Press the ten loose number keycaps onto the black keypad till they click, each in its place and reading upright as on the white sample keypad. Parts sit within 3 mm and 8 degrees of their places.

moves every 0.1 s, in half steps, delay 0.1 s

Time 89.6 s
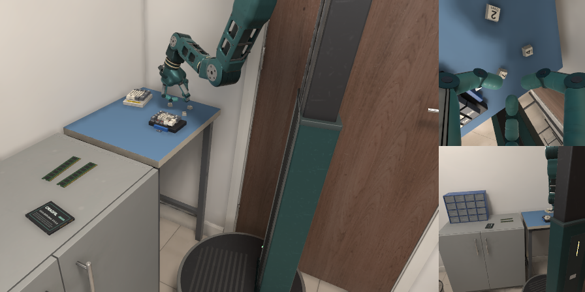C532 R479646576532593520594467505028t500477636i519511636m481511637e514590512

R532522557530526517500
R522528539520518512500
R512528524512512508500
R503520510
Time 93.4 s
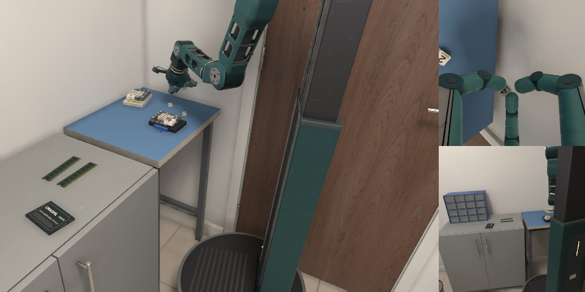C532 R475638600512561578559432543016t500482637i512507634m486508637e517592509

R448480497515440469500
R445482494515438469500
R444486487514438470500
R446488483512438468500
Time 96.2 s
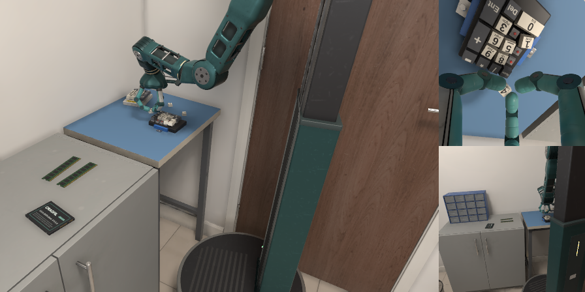C532 R454646542502598479469481407016t500482637i512507634m486508637e504589503

R542498485493450464500m504496497
R536502490493458470500m503496498
R526510494493470477500m503496498
R519516497497480484500m503496498
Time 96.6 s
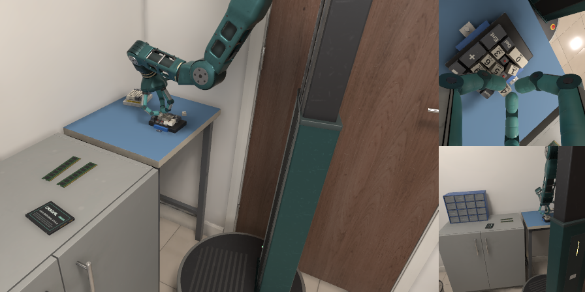C532 R464647539534592480498480402015t500482637i512507634m486508637e502589502

R509512498499490493500m503496497
Rm503496497
R500500500m503496497
R500500500500500500500m503496497
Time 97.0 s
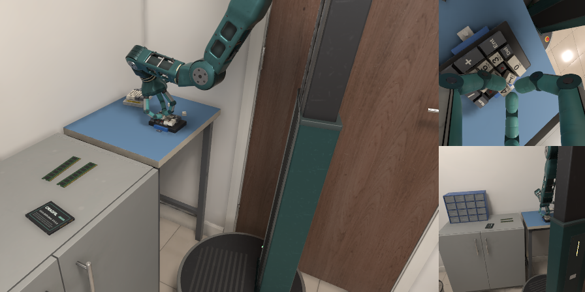C532 R465648539538591482502479402015t500482637i512507634m486508637e502589501

Rm503496497
R497504500503502497500m503496497
R496508498505504496500m503496498
R496510498m503496498
R500512500m503496498
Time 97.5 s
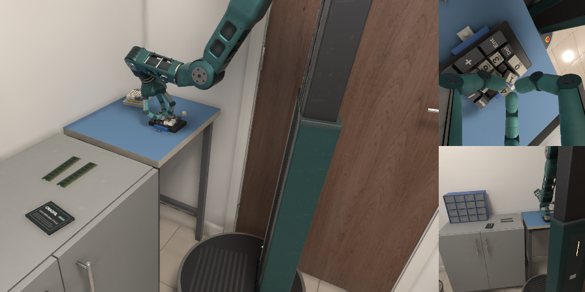C532 R465649538539590483501481402015t500482637i512507634m486508637e501589501

R500512500m503496497
R500510500t500503498m502497498
R500504500t500501499m501499499
Rt500499501m500500499
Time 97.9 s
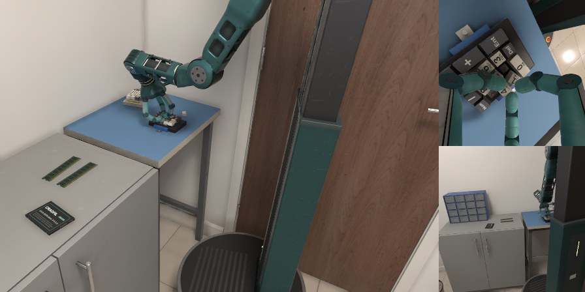C532 R465651538540590483500481402015t500482636i512507634m485508637e501588502

Rt500498501i501501500m499500500
Rt500497501i502501500m498501500
Rt500496501i503502500m498501500
Rt500496501m498501500
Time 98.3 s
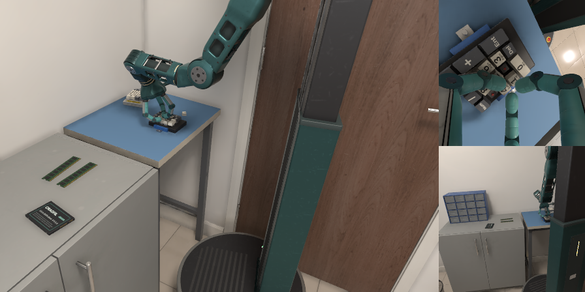C532 R465651538539590483500481402017t500482636i513507634m485509637e501588502

Rt500496501
Rt500496501
hold
Rt500497502
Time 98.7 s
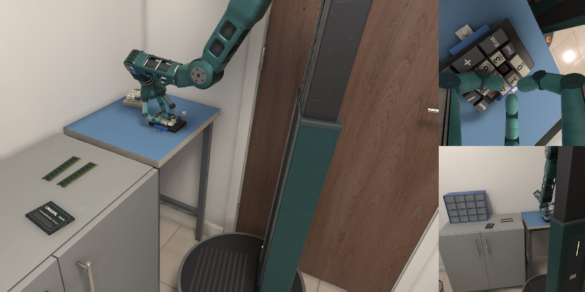C532 R465651538539590483500481402022t500479635i515509634m483510637e501588501

hold
hold
R501482504505504503500t500495502i502501500m498501500
R502464509512510508500
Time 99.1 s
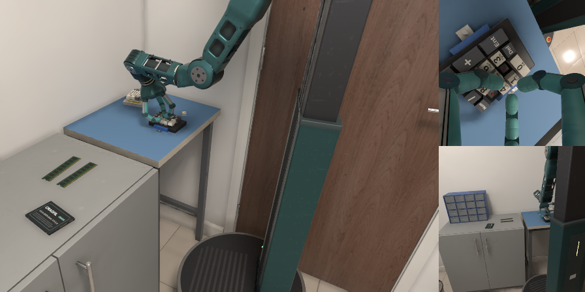C532 R465651538539590483500482402023t500478636i515509634m483510637e501588501

R501460520524518516500t500499501i502501501m498501500
R502470527534528524500t500502499i502501501
R504480533540534529500t500503499i502501502
R503486537541538533500i502501501
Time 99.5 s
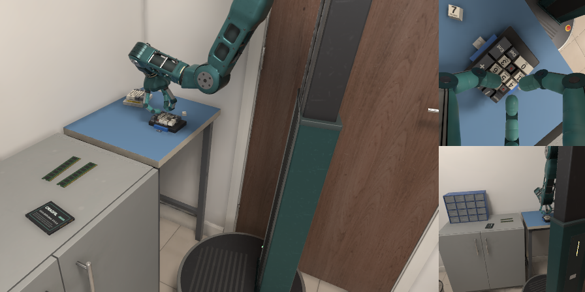C532 R465644543525597496486500401028t500476637i517510635m481511637e506591499

R501492538540538534500i502501501m500500499
R502494540538540536500t500501500
R502496543537542537500
R501496544535544538500
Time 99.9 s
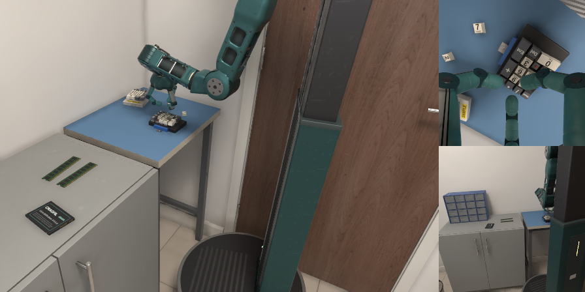C532 R465642552502598520457519412028t500477637i519511636m481511636e514594495

R502500546531546539500
R500502550527546540500
R501504554519548541500
R500504558514550541500
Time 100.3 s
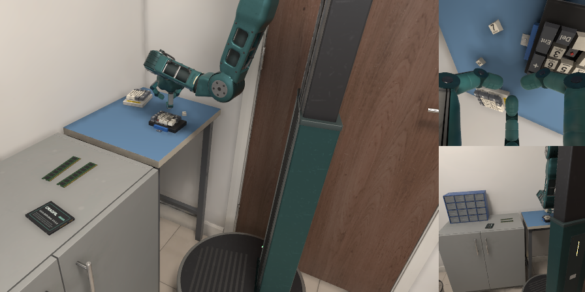C532 R464642562486590542426519436028t500478637i519511636m481511636e517595494

R499506564507554539500
R497510568498554538500
R499514569490554535500
R497516568485552531500
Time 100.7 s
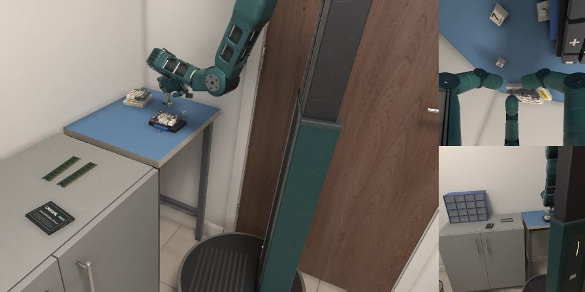C532 R464644576480583551405496469028t500478637i519511636m481511636e513593500

R499520561482548526500
R500526550481540521500
R500530534486526514500
R500528518491514508500
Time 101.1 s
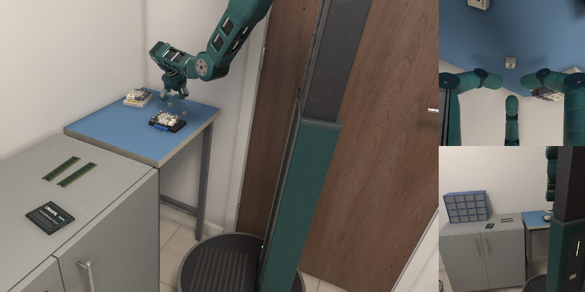C532 R464649589480586547403476503028t500478637i519511636m481511636e504585515

R500518506497506503500
R498506501
R499502498500500500500
R500500500
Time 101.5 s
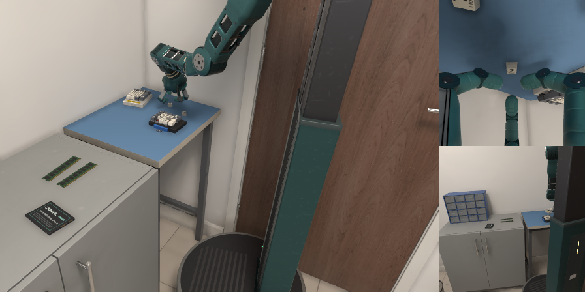C532 R464652589481586546403475507028t500478637i519511636m481511636e503584517

R500502500
R498510507
R495520512
R493524514
R496524511
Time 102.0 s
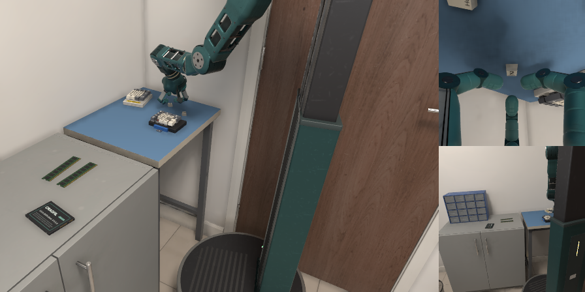C532 R463654591481587546403475507028t500478637i519511636m481511636e502583519

R496516508
R498510504
hold
hold
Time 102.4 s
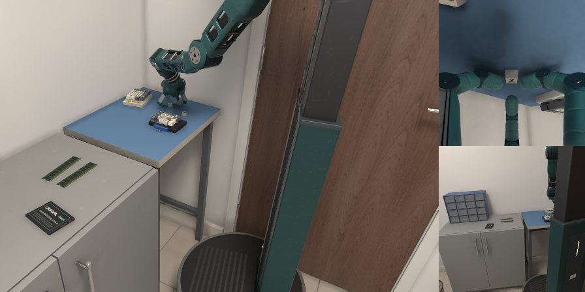C532 R463658592481587546403475507028t500478637i519511636m481511636e499580522

R500500500
Rt500505500i496498500m504498500
hold
Rt500505500i496498500m504498500
Rt500504500i496498500m504498500
